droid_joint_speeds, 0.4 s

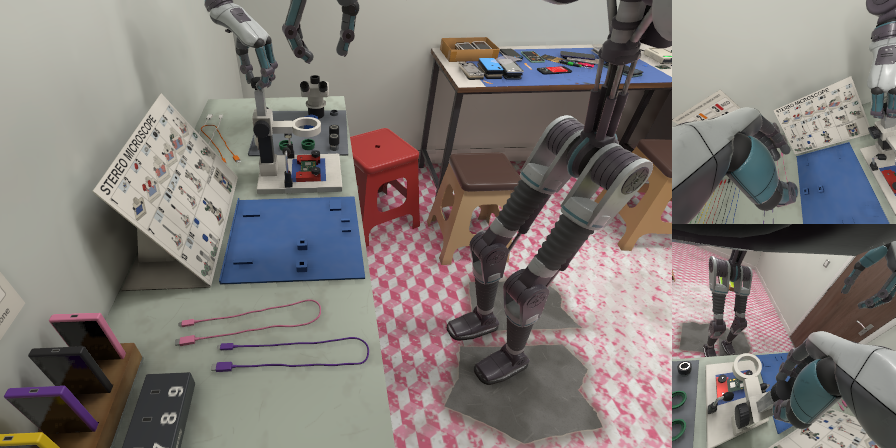R joints 101 43 -93 62 127 -94 -102, 747 -321 1096, 0 -1 -100, -52 86 -1, 28, tips 21 33 153, 34 82 154, 9 81 155. L joints 124 30 -102 112 70 -78 86, 660 -28 1246, 0 0 -100, -100 -1 0, 47, tips 21 -24 153, 34 -92 155, 9 -92 154. Torso joints 546. Base. Camera 881 694 1478, -24 -72 -65, -95 32 -1

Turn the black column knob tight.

[0.08, 0.48, -0.13, 0.74, -0.22, 1.27, 1.76, 0.90, 0.001, 0.011, -0.002, 0.000, -0.007, -0.001, 0.000, -0.007, -0.003, -0.01, 0.01, 0.00, -0.01, 0.00, 0.01, -0.01, 0.60, 0.000, 0.000, 0.000, 0.000, 0.000, 0.000, 0.000, 0.000, 0.000, 0.001, 0.000, 0.000, 0.000]
